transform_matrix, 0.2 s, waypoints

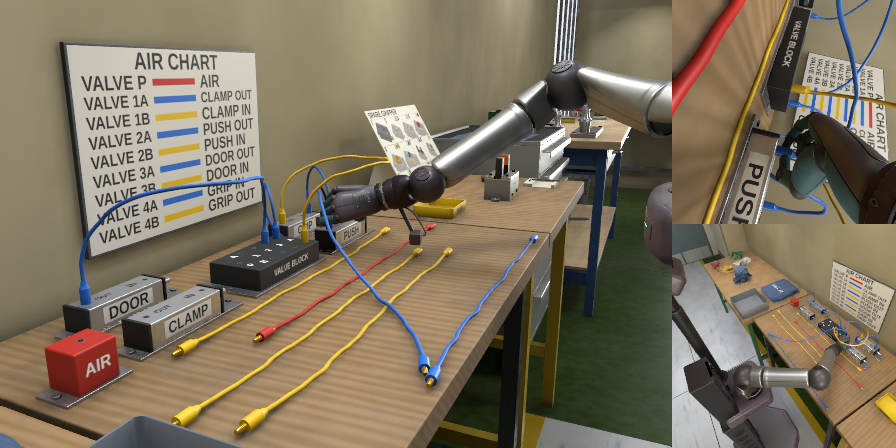R 773 -17 56, 83 -34 -45, 42 90 11, 1, tips 15 36 106, 19 58 108, 6 45 62, -10 44 55, -22 42 50. Base. Camera 166 1092 366, 45 -86 -24, -89 -46 -2
matrix: -0.368 0.425 0.827 0.773 0.280 0.899 -0.337 -0.017 -0.887 0.108 -0.450 0.056; gripper: 0.001; thumb: 0.015 0.036 0.106; index: 0.019 0.058 0.108; middle: 0.006 0.045 0.062; ring: -0.010 0.044 0.055; little: -0.022 0.042 0.050
base: 0.000 0.000 0.000

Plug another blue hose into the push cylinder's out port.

matrix: -0.367 0.425 0.828 0.773 0.280 0.899 -0.337 -0.016 -0.887 0.108 -0.449 0.060; gripper: 0.000; thumb: 0.019 0.050 0.098; index: 0.022 0.041 0.098; middle: 0.006 0.046 0.061; ring: -0.010 0.044 0.054; little: -0.022 0.043 0.049
